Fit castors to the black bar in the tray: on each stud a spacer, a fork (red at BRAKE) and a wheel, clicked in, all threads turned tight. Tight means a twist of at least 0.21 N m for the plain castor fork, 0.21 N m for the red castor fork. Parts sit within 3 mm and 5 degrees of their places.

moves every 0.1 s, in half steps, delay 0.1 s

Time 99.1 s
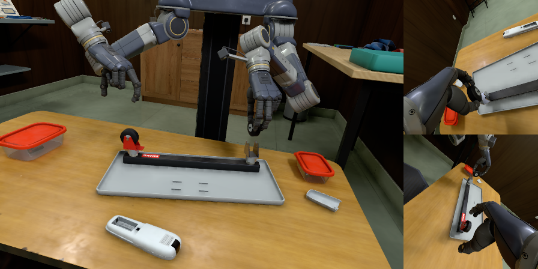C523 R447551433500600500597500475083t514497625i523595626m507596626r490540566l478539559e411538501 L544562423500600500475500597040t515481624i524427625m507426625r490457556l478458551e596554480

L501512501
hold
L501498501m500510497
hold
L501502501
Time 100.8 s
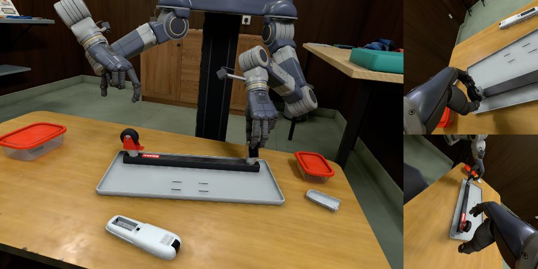C523 R447551433500600500597500475083t514497625i523595626m507596626r490540566l478539559e412538501 L544574423501600501479499598040t515481624i524427625m506426625r490457556l478458551e598559486

L501522501t504462487i498517496m500520493
R501498501 L501530501500500500500t505458484i497518495m500521492r500500499
L501538501t505454481i497521494m499523492
L503540503
L503542503
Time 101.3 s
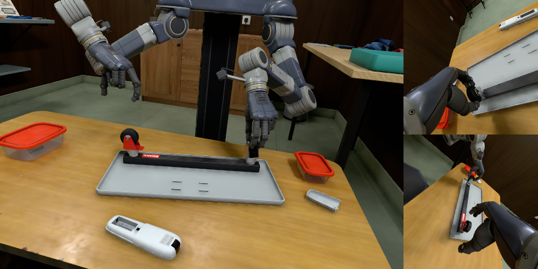C523 R447550434500600500597500475083t514497625i523595626m507596626r490540566l478539559e412538501 L544574423500600498479502598038t514482624i524430625m505427624r490457556l478458551e598560487

hold
L504540501
L504528501e504504504
L504514501e504498499
L504500501e501496496
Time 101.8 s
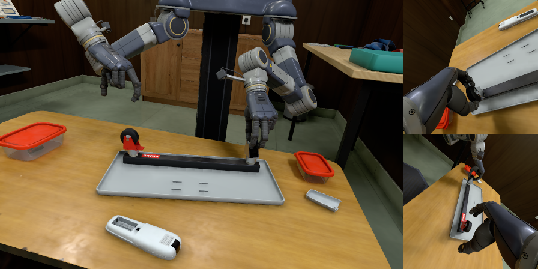C523 R447551434500600500597500475083t514497625i523595626m507596626r490540566l478539559e412538501 L544574423501600500479500598037t514481624i524431625m505427624r490457556l478458551e598559486

L504488504e499494493
L504480504e500492492
L503476503
L503482500t506458482i497520493m501525490
hold
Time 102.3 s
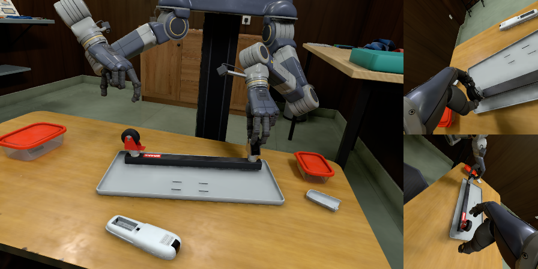C523 R447550433500600500597500475083t514497625i523595626m507596626r490540566l478539559e411538501 L544571423501600501479500598035t514479624i524431625m504426625r490457556l478458551e598557484

L501496501
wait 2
L500502500
L500510500
L501512501
L501508501t504467489i497515496m500519493
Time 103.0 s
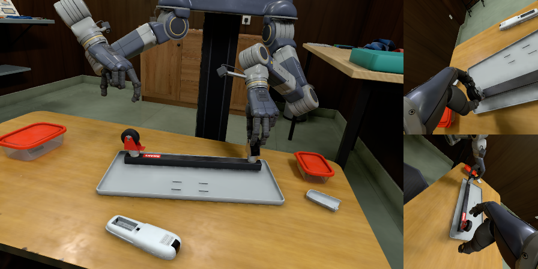C523 R447551433500600500597500475083t514497625i523595626m507596626r490540566l478539559e411538501 L544573423501600501479500598035t514479624i524431625m505426625r490457556l478458551e598558485

L501504501t501488498i499505499m500507498
Lt500501500i500499500m500499500
Lt500502500i500498500m500498500
Lt500502500i500497500m500497500
Lt500503500i500496500m500496500
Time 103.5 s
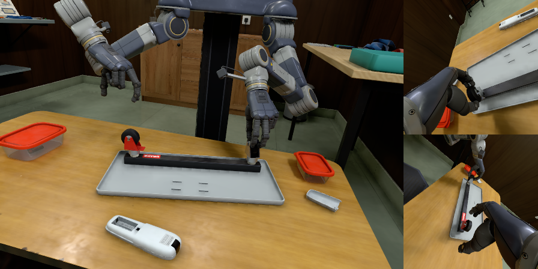C523 R447551433500600500597500475083t514497625i523595626m507596626r490540566l478539559e411538501 L544573423501600500479500598041t514482624i525429625m505423625r490457556l478458551e598559485

Lt501512500i500487500m501489500r500500503l501502503
Lt501509500i499489500m501492500r500501504l500501503
Lt501506500m501497500r500502507l501502505
Lt501500500r500501504l500501503
L501498501t500503500i500496500m500498500r500499504l500500502
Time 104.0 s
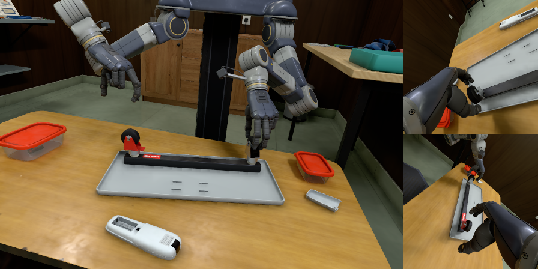C523 R447551433500600500597500475083t514497625i523595626m507596626r490540566l478539559e411538501 L544573423501600500479500598060t515491624i524417625m506416625r490459562l478460556e598559485

L501492501t500511500i500488500m500489500r500500502l500500502
L501482501m500488500r500500502
L501462504i500492500
L509440508r500500501l501500501
L524424521r500501501l501500501
